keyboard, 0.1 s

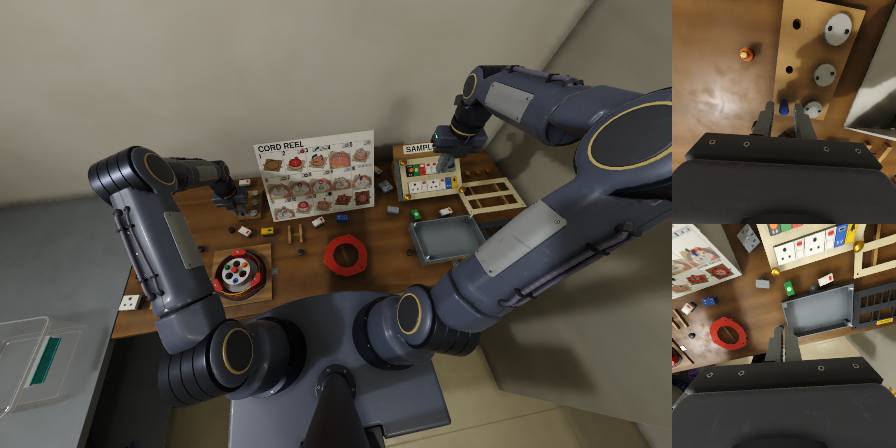R 300 471 455, 0 100 0, 100 0 -1, 3. L -378 744 484, 0 100 0, 99 0 17, 28. Base. Camera 1587, 0 87 50, 100 0 0

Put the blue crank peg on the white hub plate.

R> z3 L> x20
